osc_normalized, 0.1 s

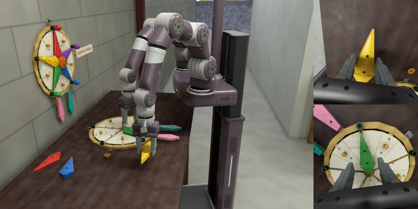R 392 125 98, 0 1 -100, 79 61 0, 58. L 330 414 93, 1 0 -100, 95 -31 1, 46. Base. Camera 359 1290 642, -8 -92 -37, -100 9 -2

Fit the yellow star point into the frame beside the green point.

[0.000, -0.002, 0.000, 0.000, 0.000, 0.000, -0.23, 0.000, 0.000, 0.000, 0.000, 0.000, 0.000, 0.12, 0.002, 0.008, -0.004]
